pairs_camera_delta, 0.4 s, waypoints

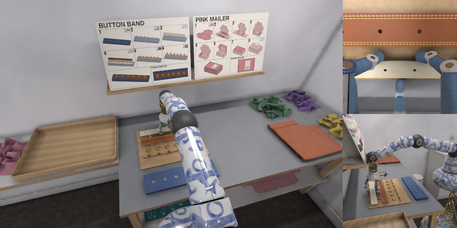R -27 95 1016, 0 73 68, -96 -18 20, 63, tips 0 -39 146, 34 20 147, -34 20 146. Base. Head -15 41. Camera 769, 0 -75 -66

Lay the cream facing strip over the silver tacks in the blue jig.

position x=+0 y=+1 z=+1 rotation rx=-0.4 ry=-0.1 rz=+0.1 thumb thumb_x=+0 thumb_y=+0 thumb_z=+0 index index_x=+0 index_y=+0 index_z=+0 middle middle_x=+0 middle_y=+0 middle_z=+0 | base forward=+0 left=+0 turn_left=+0.0
